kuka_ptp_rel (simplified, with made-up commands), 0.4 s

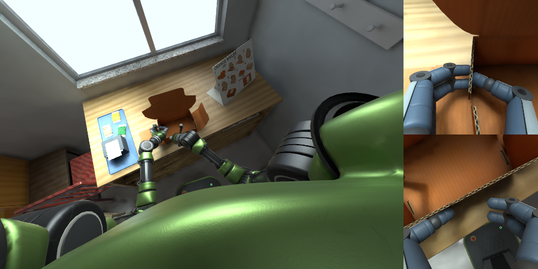R joints -35 -9 105 9 -50 130, 460 2 824, 41 -13 -90, -31 -95 0, 48, tips 0 -33 130, 12 32 131, -12 32 131. L joints -2 -8 89 61 -44 36, 586 139 817, 84 1 -54, -2 -100 -4, 0, tips 0 7 129, 12 -7 131, -12 -7 129. Torso joints 664. Base. Camera 89 -17 1646, 39 -12 -91, -29 -96 0

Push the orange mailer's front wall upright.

R: PTP_REL {A1 0.57, A2 0.17, A3 -0.04, A4 0.64, A5 -0.37, A6 -0.63}
R: SET_thumb({thumb_x 0.0, thumb_y 0.3, thumb_z -1.1})
L: PTP_REL {A1 -0.40, A2 -0.93, A3 -3.69, A4 13.11, A5 4.85, A6 -17.55}
L: SET_index({index_x 0.0, index_y 1.0, index_z -0.7})
L: SET_middle({middle_x 0.0, middle_y -0.5, middle_z 1.4})
